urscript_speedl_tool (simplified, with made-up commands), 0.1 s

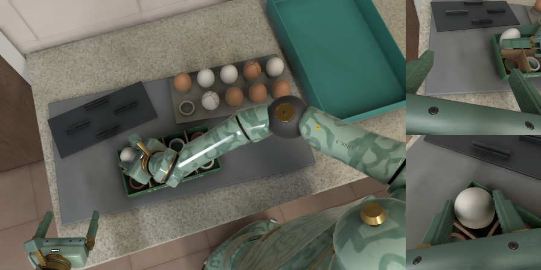R -209 968 275, -63 70 34, 48 0 88, 51. L -313 872 96, -1 54 84, 100 0 1, 100. Base. Camera 1044, 0 94 33, 100 0 0

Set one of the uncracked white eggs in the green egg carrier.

right: speedl(in_tool([0.000, 0.000, 0.000, 0.00, 0.00, 0.00]), a=5)
right: rq_move(142)
left: speedl(in_tool([0.000, 0.000, 0.000, 0.00, 0.00, 0.00]), a=5)
left: rq_move(23)
set_base([0.000, 0.000, 0.00])
